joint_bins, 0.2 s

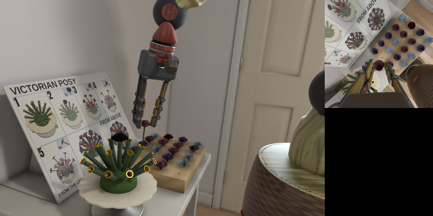R joints 1 -10 33 112 -6 36 63, 488 -22 184, 17 -6 -98, -85 -51 -11, 35. Torso joints 135. Base. Camera 368 641 390, 11 -96 -25, -99 -14 7

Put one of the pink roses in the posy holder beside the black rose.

129 127 123 125 145 140 139 60 128 128 128 128
